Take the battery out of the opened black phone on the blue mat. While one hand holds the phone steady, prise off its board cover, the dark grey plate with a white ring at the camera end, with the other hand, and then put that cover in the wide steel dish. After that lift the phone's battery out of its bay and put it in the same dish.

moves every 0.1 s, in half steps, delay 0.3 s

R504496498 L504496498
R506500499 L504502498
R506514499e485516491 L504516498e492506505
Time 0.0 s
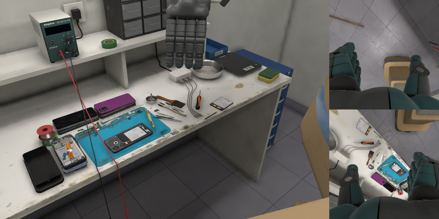C535 R515587457499600500484500401156t500404681i543593684m514593684r486593684l457593684e582470451 L423657301500600500516500599156t500597680i543407683m514407683r486407683l457407683e504582282

R506532497e485536493 L506534497e494530503
R506546497e483544492 L506548497e492538503
R504546498e481542492 L502546498e490532505
R504540498e482540494 L502540498e492532505
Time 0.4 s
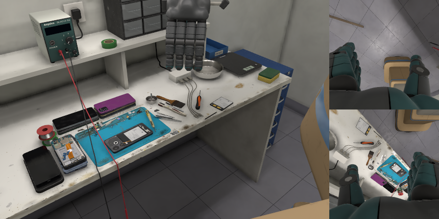C535 R515590458500600500484500401156t500404681i543593684m514593684r486593684l457593684e581471450 L423660301500600500516500599156t500597680i543407683m514407683r486407683l457407683e504583282

R506536499e486540497 L504536496e492534503
R506530499e492540497 L504530496e492534501
R506516499e498536500 L504516498e492532501
hold
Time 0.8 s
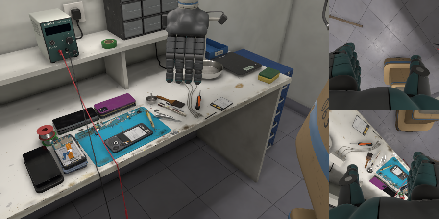C535 R515601457500600500484500401156t500404681i543593684m514593684r486593684l457593684e581481451 L423671301500600500516500599156t500597680i543407683m514407683r486407683l457407683e504594282

hold
hold
hold
hold
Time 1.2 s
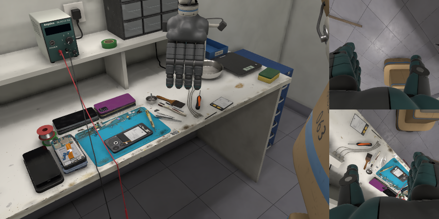C535 R515604458499600500484500401156t500404681i543593684m514593684r486593684l457593684e584489453 L423674301500600500516500599156t500597680i543407683m514407683r486407683l457407683e504602281

Rt500504500i500495500m500495500r500495500l500495500 L518496546514492495500
Rt500510500i500490500m500490500r500490500l500490500 L532494593527482492500
Rt500511500i500489500m500489500r500489500l500489500 L540492612531478489500
Rt500510499i500489499m500489499r500489499l500489499 L544492612533478485500
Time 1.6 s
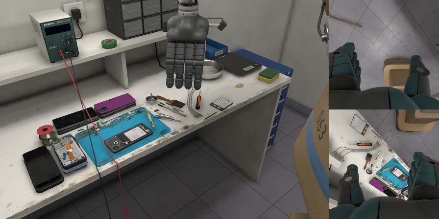C535 R515604457500600500484500401156t500405681i543592684m514592684r486592684l457592684e583489453 L425674304502600504514496599156t500597680i543407683m514407683r486407683l457407683e504602282

Rt500509499i500489500m500489500r500489500l500489500 L545488606532478483500
Rt500510499i500489500m500489500r500489500l500489500 L549486607532480481500
Rt500510499i500488500m500488500r500488500l500488500 L553482603532480477500
Rt500511500i500489500m500489500r500489500l500489500 L557480603530480473500
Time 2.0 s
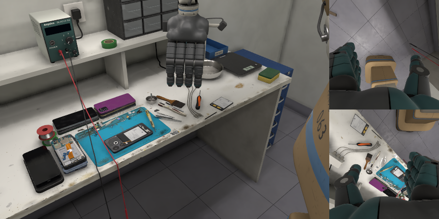C535 R515604458500600500484500401135t500417681i543578684m514578684r486578684l457578684e583489453 L433673329509596527495473596156t500597680i543407683m514407683r486407683l457407683e507605287

Rt500511500i500489500m500489500r500489500l500489500 L562476600529480468500
Rt500511500i500489500m500489500r500489500l500489500 L564472596527480464500
Rt500511500i500496500m500496500r500496500l500496500 L568472590526480460500
Rt500509500i500496500m500496500r500496500l500496500 L573470589526480456500
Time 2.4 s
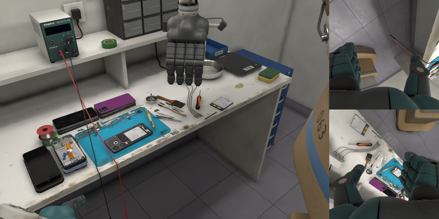C535 R515604458500600500484500401113t500427681i543566684m514566684r486566684l457566684e583489453 L443670350519586547477458588156t500597680i543407683m514407683r486407683l457407683e509607290

Rt500503500 L577470585522482450500
Rt500511500i500493500m500493500r500493500l500493500 L577468581521482446500
Rt500503500i500498500m500498500r500498500l500498500 L576466575519484443500
Rt500511500i500496500m500496500r500496500l500496500 L576466569517486439500
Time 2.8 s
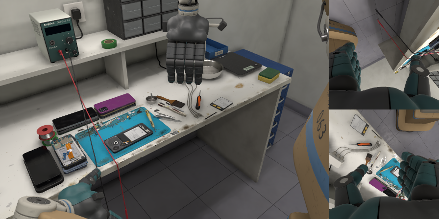C535 R515604458500600500484500401095t500438681i543558684m514558684r486558684l457558684e583489453 L460663373537565567446456572156t500597680i543407683m514407683r486407683l457407683e513609297

Rt500499500i500501500m500501500r500501500l500501500 L571466562513488441500
L566468554511488445500
Ri500502500m500502500r500502500l500502500 L558468543508490449500
L551472535506494452500
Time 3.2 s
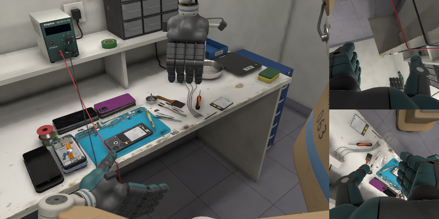C535 R515604458500600500484500401085t500444681i543554684m514554684r486554684l457554684e583489453 L474657387550540577425474561156t500597680i543407683m514407683r486407683l457407683e514609301

L532480519504498472500
L516490505503500490500
hold
hold
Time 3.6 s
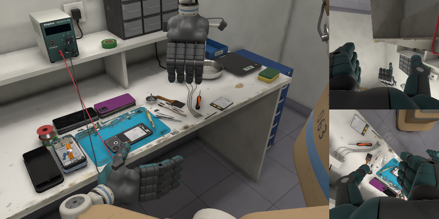C535 R515604458500600500484500401089t500441681i543556684m514556684r486556684l457556684e583488453 L485651397555517582417501555156t500597680i543407683m514407683r486407683l457407683e518610306

hold
R504496496500500502500
R503496492498500504500
R499496488494500505500
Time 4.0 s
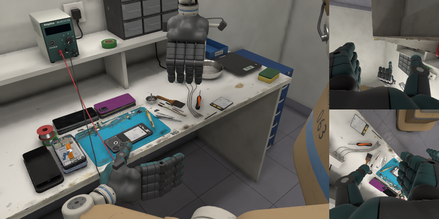C535 R515604458500600500484500401089t500441681i543556684m514556684r486556684l457556684e583488453 L486651398555515582417502556156t500597680i543407683m514407683r486407683l457407683e518610307

R493496483489500507500
R490496479487498509500
R486496475485498513500
R482494470483500517500
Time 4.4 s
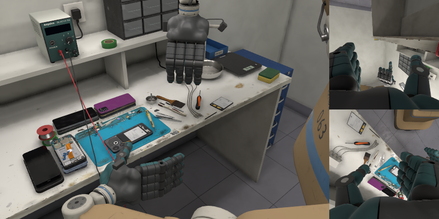C535 R514604456497600496484496401089t500441681i543556684m514556684r486556684l457556684e584489454 L486651398555515582417502556156t500597680i543407683m514407683r486407683l457407683e518609307

R479492468478500520500
R473488466476500522500
R469484465474500526500
R465476465474502528500
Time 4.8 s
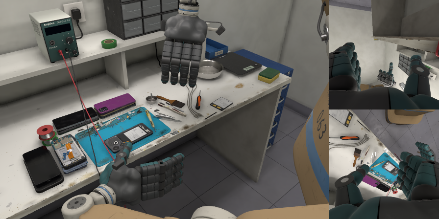C535 R509604450487598484486483403089t500441681i543556684m514556684r486556684l457556684e587492457 L486651398555515582417502556156t500597680i543407683m514407683r486407683l457407683e518609307

R463470465471504532500
R459464466471504536500
R456458472471506538500
R456452478471510538500
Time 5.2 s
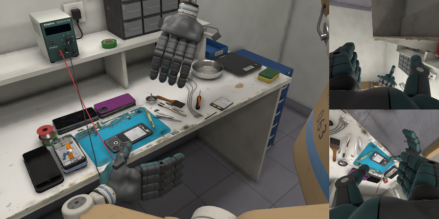C535 R500601443468589467491462408089t500441681i543556684m514556684r486556684l457556684e592499464 L486651398555515582417502556156t500597680i543407683m514407683r486407683l457407683e518609307

R455448484470512540500e529564535
R456444494470516540500e529570533
R457442504472518540500e531580533
R463444513473522538500e531588531 L504494496
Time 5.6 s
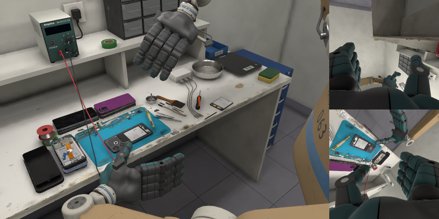C535 R488592437444568452499442419089t500441681i543556684m514556684r486556684l457556684e600510472 L486651398555516582417502556156t500597680i543407683m514407683r486407683l457407683e518609307

R466446521473526536500e528596526
R469452529473528534500e528604523
R473462534473528530500e525614518
R479472538472530524500
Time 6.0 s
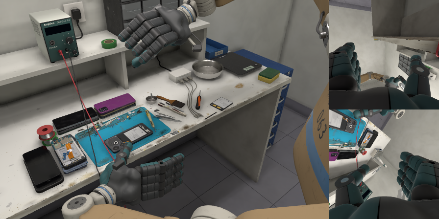C535 R476581439422539451507427432089t500441681i543556684m514556684r486556684l457556684e606525478 L486651398555515582417502556156t500597680i543407683m514407683r486407683l457407683e517609307

R483484537472530518500
R487498533473528512500
R490512527473526508500
R490526517474524502500
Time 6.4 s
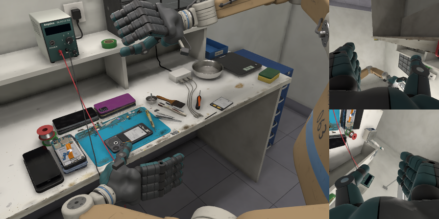C535 R468575448408514464508416446089t500441681i543556684m514556684r486556684l457556684e610547482 L485651398555516582417502556156t500597680i543407683m514407683r486407683l457407683e517610307

R492534505474520496500
R486546499479518490500
R480554496488518481500
R477560488494516473500
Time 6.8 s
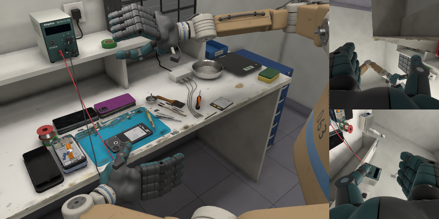C535 R463581453402505482501406466089t500441681i543556684m514556684r486556684l457556684e610577479 L486651398555516582417502556156t500597680i543407683m514407683r486407683l457407683e518610307

R476560474498510472500
R479560460499504470500
R484560450495500467500
R488558459487504465500
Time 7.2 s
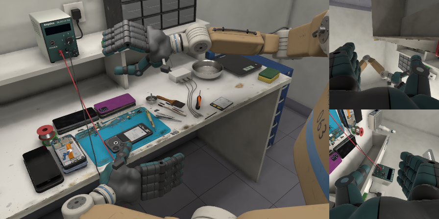C535 R458593452402519491484405472089t500441681i543556684m514556684r486556684l457556684e604593473 L485651398555516582417502556156t500597680i543407683m514407683r486407683l457407683e518610307

R491560485475516462500
R495558514467532461500
R500556528465542463500
R504550526467546465500
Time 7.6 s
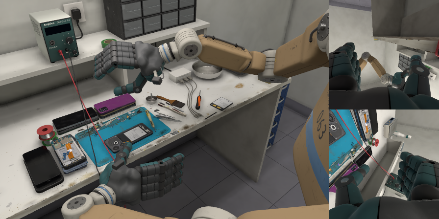C535 R453610444411544493457411484089t500441681i543556684m514556684r486556684l457556684e589610462 L485651397555516582417502556156t500597680i543407683m514407683r486407683l457407683e518610307

R508544519469548467500
R507536507472544472500
R505530494476540474500
R501524484478534474500
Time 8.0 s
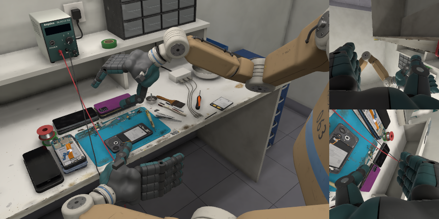C535 R454622450425566506437427524089t500441681i543556684m514556684r486556684l457556684e577614455 L485651398555516582417502556156t500597680i543407683m514407683r486407683l457407683e518610307

R500516474480530474500
R501510468484526475500
R503506464486522477500
R505504464488520479500
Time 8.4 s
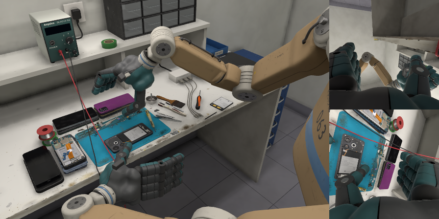C535 R454628448440579510434444550089t500441681i543556684m514556684r486556684l457556684e568616449 L485651398555515582417502556156t500597680i543407683m514407683r486407683l457407683e518610307

R507502464490520481500
R509498469493516483500
R509496471493514485500
R508496473495512488500
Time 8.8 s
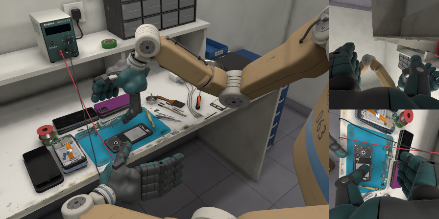C535 R455631439458590510437463568089t500441681i543556684m514556684r486556684l457556684e553616438 L485651398555515582417502556156t500597680i543407683m514407683r486407683l457407683e518610307

R506494476497508490500
R506494482497506494500
R505494488498504496500
R505496492498502496500
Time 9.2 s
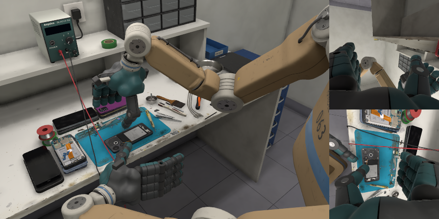C535 R457631434467594509440471575089t500441681i543556684m514556684r486556684l457556684e548615433 L485651398555515582417502556156t500597680i543407683m514407683r486407683l457407683e518610307

hold
hold
hold
hold
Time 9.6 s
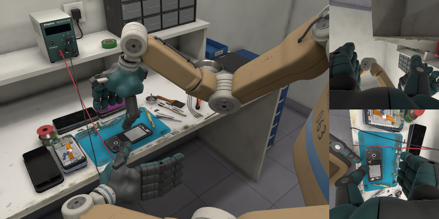C535 R457631432471595509441475577089t500441681i543556684m514556684r486556684l457556684e545614431 L485651398555515582417502556156t500597680i543407683m514407683r486407683l457407683e518610307

hold
R502492496
hold
R502494496
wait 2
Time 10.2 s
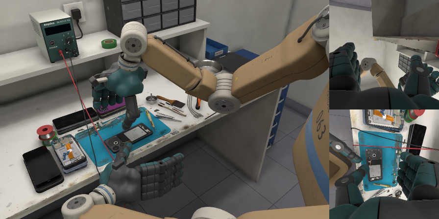C535 R457630432471595509441475577089t500441681i543556684m514556684r486556684l457556684e545614431 L485651398555515582417502556156t500597680i543407683m514407683r486407683l457407683e518610307

R499506492500500496500t500502500i500498500m500498500r500498500l500498500 L507494507498498502500
R495516486499500490500t500507500i500493500m500493500r500493500l500493500 L509494517498496502500
R491518483499500486500t500511500i500488500m500488500r500488500l500488500 L508496523496496502500
R491520483497500486500t500511500i500488500m500488500r500488500l500488500 L506496521496496502500
R491520483497500486500t500512500i500488500m500488500r500488500l500488500 L506494521496496502500
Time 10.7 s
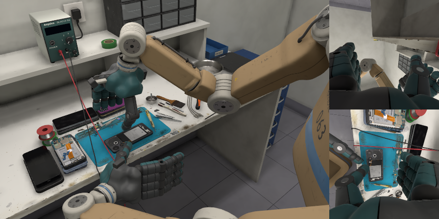C535 R457632431473596508441476577088t500441681i543555684m514555684r486555684l457555684e544614430 L486651399554517582416502555156t500597680i543407683m514407683r486407683l457407683e518610307

R493518483499500486500t500512500i500488500m500488500r500488500l500488500 L506498519
R492516481499500488500t500512500i500494500m500494500r500494500l500494500 L507500517496498502500
R491518483499500488500t500505500i500494500m500494500r500494500l500494500 L507500511494498501500
R493520485499500488500t500506500i500496500m500496500r500496500l500496500 L507502507494498501500
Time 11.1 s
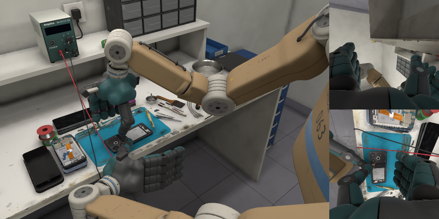C535 R455637428484599506438485577063t500452681i543541684m514541684r486541684l457541684e539612425 L486651405552520583415503552156t500597680i543407683m514407683r486407683l457407683e520611309

R495520488499500488500t500504499i500497499m500497499r500497499l500497499 L506502503494498501500
R497518490499500490500t500513497i500495499m500495499r500495499l500495499 L506502501494500501500
R499516492499500492500t500503500i500498500m500498500r500498500l500498500 L506504499
R500516496499500494500t500509498i500496499m500496499r500496499l500496499 L506504497496500500500
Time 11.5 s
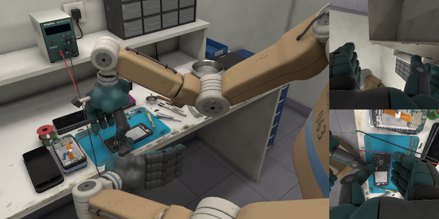C535 R453642425494600505437492577048t500460681i543534684m514534684r486534684l457534684e534609421 L486653407551523583414504551156t500597680i543407683m514407683r486407683l457407683e520609312

R500516500499500494500t500498500i500501500m500501500r500501500l500501500
R502516500499500494500
R502512498t500496501
R502504498500500498500
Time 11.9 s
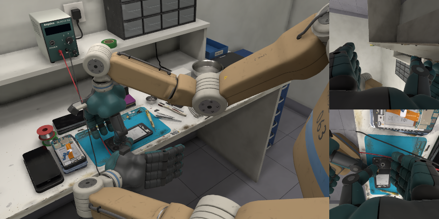C535 R453647424501600504437497577037t500467680i543531683m514531683r486531683l457531683e531607419 L486654408550526583414503551156t500596680i543407683m514407683r486407683l457407683e520609312

R502498498
hold
hold
R502502498
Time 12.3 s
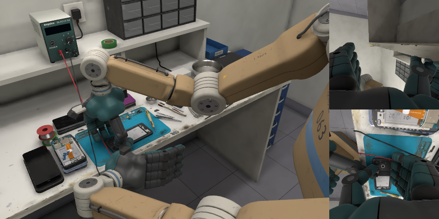C535 R452649424504600503437500577041t500465680i543532683m514532683r486532683l457532683e530606418 L486654408550526583414503551156t500596680i543407683m514407683r486407683l457407683e520609312

R504508496
R504510496
R504510496t500498501
R506512499t500497501
R506512499
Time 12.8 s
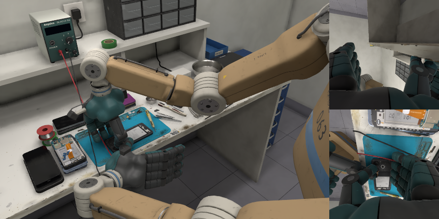C535 R452650424504600503437500577041t500465680i543532683m514532683r486532683l457532683e530606418 L486654408550526583414503551156t500596681i543407683m514407683r486407683l457407683e520609312

R508510499t500496501 Lt500501499
Rt500495501
hold
Rt500494501 Lt500502499
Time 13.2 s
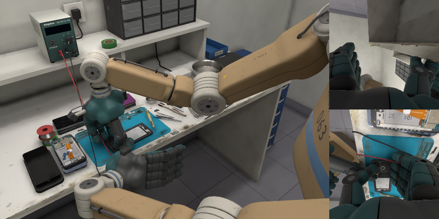C535 R452652424504600503437501578040t500466680i543532683m514532683r486532683l457532683e530605418 L486654408550525583414503551156t500596681i543407683m514407683r486407683l457407683e521610312

hold
R508506497
R508504497t500493501
Rt500493501
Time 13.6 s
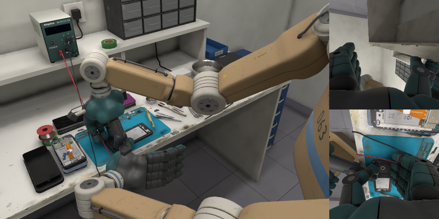C535 R452652424504600502437501578040t500466680i543532683m514532683r486532683l457532683e530605418 L486654408550526583414502551156t500596680i543407683m514407683r486407683l457407683e521610312

Rt500493502 Lt500503499
R508504497t500492502
hold
Rt500499501i500498500m500498500r500498500l500498500
Rt500502500i500499500m500499500r500499500l500499500
Rt500511497i500496499m500496499r500496499l500496499
